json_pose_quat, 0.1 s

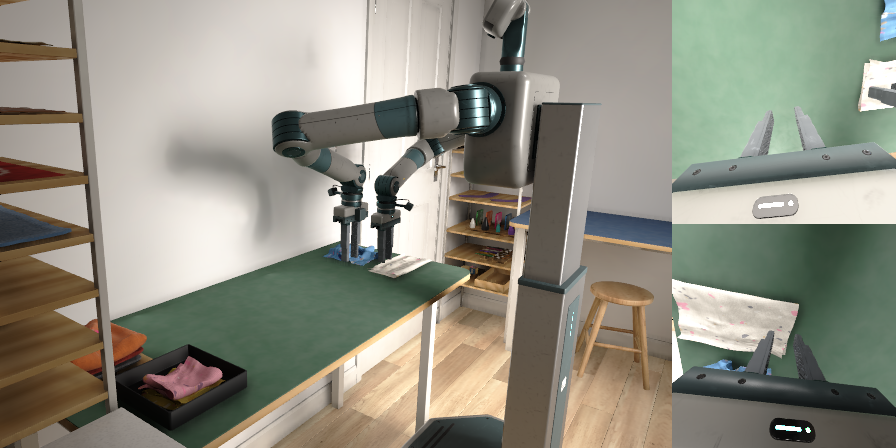R 466 -61 842, -1 -2 -100, -2 100 -2, 37. L 461 163 903, 0 0 -100, 1 -100 0, 40. Base. Camera -464 1469 1396, 58 -78 -24, -80 -61 2
{"right": {"position": [0.466, -0.061, 0.842], "rotation": [0.005, 0.009, -1.000, 0.012], "gripper": 0.037}, "left": {"position": [0.461, 0.163, 0.903], "rotation": [0.002, 1.000, 0.006, 0.002], "gripper": 0.040}, "base": [0.000, 0.000, 0.000]}

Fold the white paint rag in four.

{"right": {"position": [0.466, -0.060, 0.840]}}
